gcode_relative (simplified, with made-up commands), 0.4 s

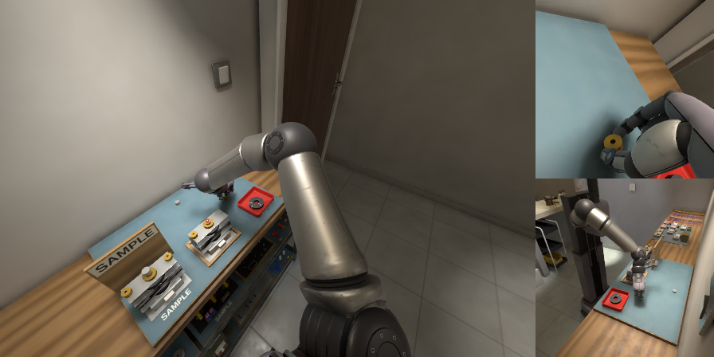R 585 -281 46, 6 3 -100, 50 -87 0, 7, tips 13 25 104, 14 51 105, 6 37 54, -9 35 48. Base. Camera 112 -59 584, 54 -51 -67, -69 -73 0

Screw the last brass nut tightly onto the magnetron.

G91 G1 X-0.6 Y0.4 Z-2.0 A11.1 B-18.3 C-1.7 S0.0
M100 (middle) 0.1 1.0 -0.5
M100 (ring) 0.0 1.0 -0.7
